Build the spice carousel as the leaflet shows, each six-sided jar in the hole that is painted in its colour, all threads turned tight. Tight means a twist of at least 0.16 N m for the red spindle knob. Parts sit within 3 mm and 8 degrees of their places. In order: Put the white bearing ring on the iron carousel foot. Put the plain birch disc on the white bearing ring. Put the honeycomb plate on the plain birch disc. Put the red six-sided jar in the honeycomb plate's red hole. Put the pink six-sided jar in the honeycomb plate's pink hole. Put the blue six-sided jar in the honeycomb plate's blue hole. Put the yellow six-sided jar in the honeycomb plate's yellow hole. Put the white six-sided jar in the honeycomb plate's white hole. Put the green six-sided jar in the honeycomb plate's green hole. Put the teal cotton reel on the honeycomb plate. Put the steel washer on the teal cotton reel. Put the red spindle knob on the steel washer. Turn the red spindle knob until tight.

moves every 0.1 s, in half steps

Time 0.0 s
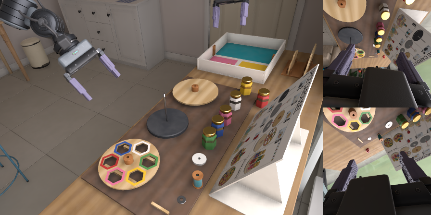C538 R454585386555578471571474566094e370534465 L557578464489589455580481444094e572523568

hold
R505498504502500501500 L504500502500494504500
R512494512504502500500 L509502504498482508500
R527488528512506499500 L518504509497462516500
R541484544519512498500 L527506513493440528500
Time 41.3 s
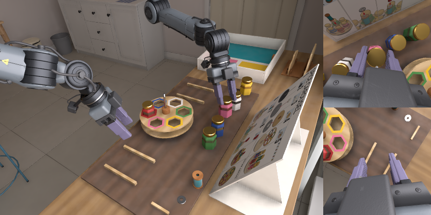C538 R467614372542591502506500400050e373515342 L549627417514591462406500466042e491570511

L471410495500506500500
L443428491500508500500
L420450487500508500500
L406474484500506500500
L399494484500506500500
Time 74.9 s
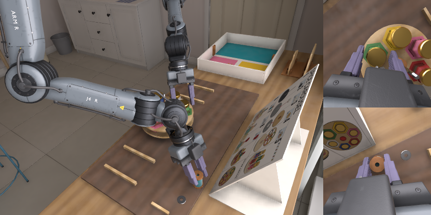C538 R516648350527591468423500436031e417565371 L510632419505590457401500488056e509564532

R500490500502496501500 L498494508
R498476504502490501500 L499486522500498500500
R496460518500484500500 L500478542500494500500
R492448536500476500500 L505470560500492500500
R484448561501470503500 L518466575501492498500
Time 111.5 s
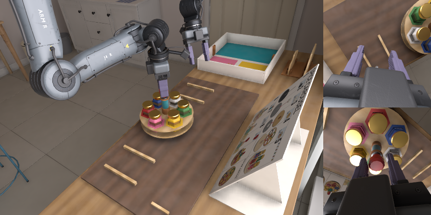C538 R492618423500600500479500598044e430566372 L531614466513591459405500470056e525528570

R499500502500410500500
R500500500500394500500
R501500498500390500500
R500500500500390500500
R500500500500390500500
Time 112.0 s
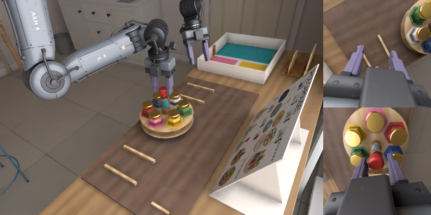C538 R492618423500600500406500534044e422567376 L531614466513591459405500470056e525528570

R500500500500390500500
R500500500500390500500
R500500500500390500500
R500500500500390500500
R500498500500390500500
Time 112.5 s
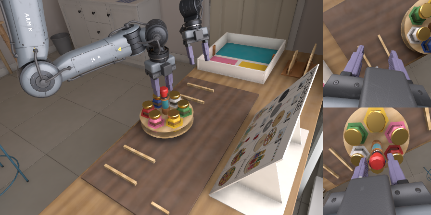C538 R492618423500600500425500434044e415568381 L531614466513591459405500470056e525528570

R500500500500390500500
R500500500500390500500
R500500500500392500500
R500500500500392500500
R500500500500390500500
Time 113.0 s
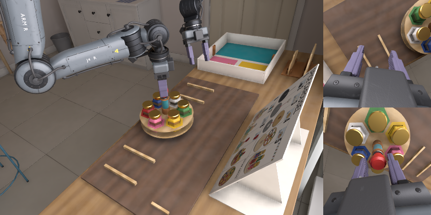C538 R492618423500600500520500402044e410568387 L531614466513591459405500470056e525528570

R500500500500390500500
R500500500500390500500e492500523
R500500500500390500500
R500500500500390500500
R499500502500390500500
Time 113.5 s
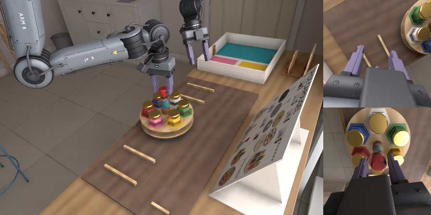C538 R492618423500600500595500469044e406568395 L531614466513591459405500470056e525528570

R500500500500392500500
R500500500500390500500
R500500500500398500475
R500500500500438500500
hold
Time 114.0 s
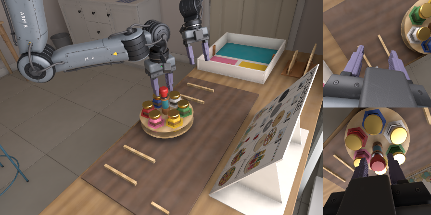C538 R492618423500600500588500548044e406568402 L531614466513591460405500470056e525528570

R500500500500498500500
hold
hold
R500500500500508500500
R500500500500546500500
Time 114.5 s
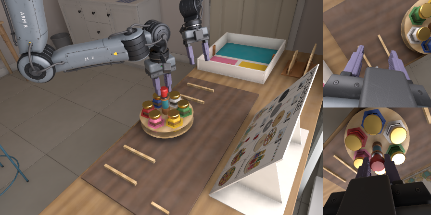C538 R492618423500600500591500541032e406568402 L531614466513591459405500470056e525528570

R500500500500588500500
R498500499500606500500
R498500499500610500500
R496500498499610502500
R496500500499610502500
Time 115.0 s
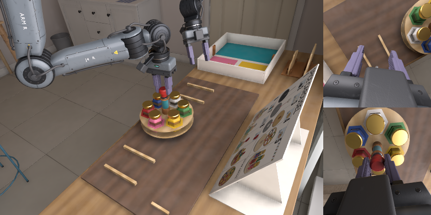C538 R493618423500600500583500444032e407568395 L531614466513591459405500470056e525528570

R496500500500610500500
R494500499500610500500
R493500501501612503500e515500467
R493500501501610503500
R492500503501610503500
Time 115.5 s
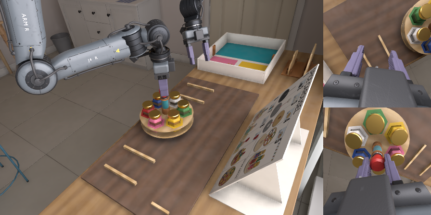C538 R493618423501600500492500400032e411568386 L531614465513591459405500470056e525528570

R491500505502610501500
R491500505502610501500
R493500506502610501500
R492500507502610501500
R494500508502610501500
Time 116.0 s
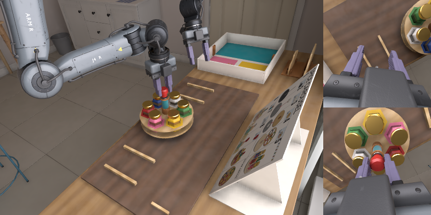C538 R493618422501600499409500458032e416568380 L531614465513591459405500470056e525528570

R494500508502610501500
R496500509503610499500
R496500509503610499500
R498500510503610499500
R498500508503610499500
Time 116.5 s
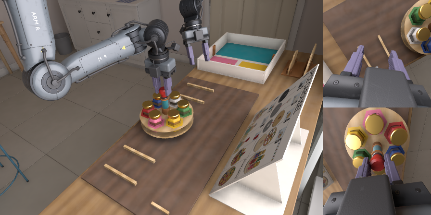C538 R492618422500600499419500559032e423567375 L531614465513591459405500470056e525528570

R500500509503610499500
R500500509501610498500
R501500507501602498512
R502500505501562498500
R502500505501520498500
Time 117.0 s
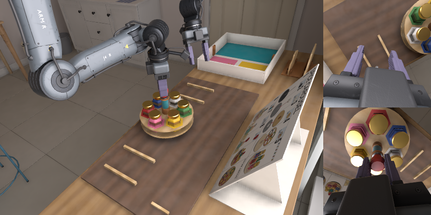C538 R492618423500600500486500599032e430566372 L531614466513591459405500470056e525528570

hold
hold
R501500503500500500500
R500500500
hold
hold
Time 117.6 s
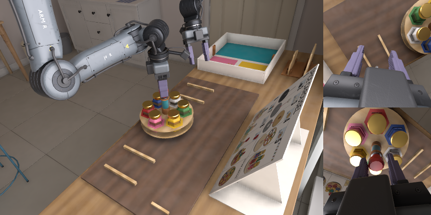C538 R492618424500600500487500599044e430566372 L531614466513591459405500470056e525528570

R500500500500452500500
R500500500500406500500
R500500500500392500500e474504512
R500500500500390500500
R501498498500390500500
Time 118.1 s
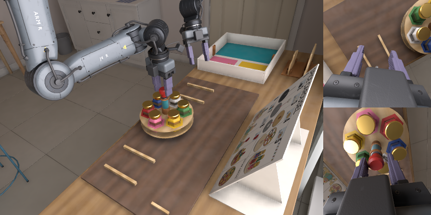C538 R492618424500600500421500561044e424567375 L531614466513591459405500470056e525528570

R498500499500390500500
R500500500500390500500
R500500500500390500500
R500500500500390500500
R500500500500390500500
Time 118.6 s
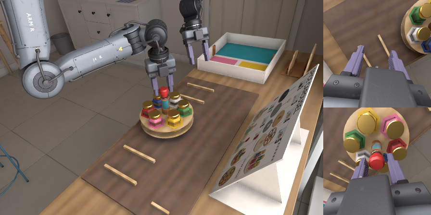C538 R492618423500600500408500461044e416568380 L531614466513591459405500470056e525528570

R500500500500390500500
R500500500500390500500
R500500500500392500500
R502500501500390500500
R502500501500390500500
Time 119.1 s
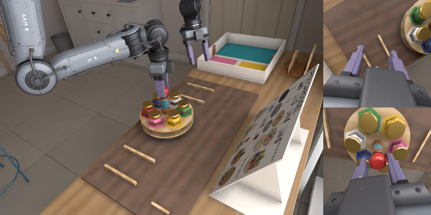C538 R492618423500600500489500401044e410568386 L531614466513591459405500470056e525528570

R500500500500390500500e486500520
R498500499500390500500
R500500500500390500500
R500500500500392500500
R500500500500392500500
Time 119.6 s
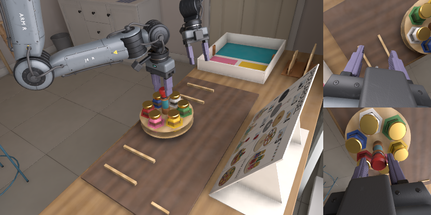C538 R492618423500600500581500441044e407568393 L531614466513591460405500470056e525528570

R500500500500390500500
R500500500500390500500
R500500500500390500500
R500500500498398499475
R500500500498438499500
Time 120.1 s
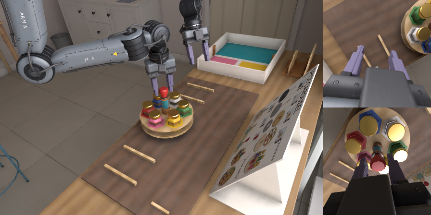C538 R492618424500600500592500539044e406568401 L531614466513591460405500470056e525528570

R500500500500478500500
R500500500
hold
hold
R500500500500510500500
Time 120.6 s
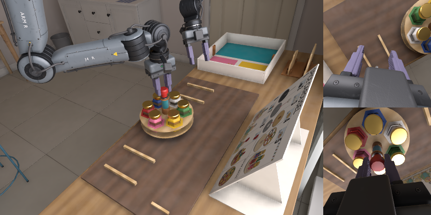C538 R492618423500600500588500548032e406568402 L531614466513591459405500470056e525528570

R500500500500548500500
R500500500500588500500
R498500499500606500500
R498500499500610500500
R496500498500610500500
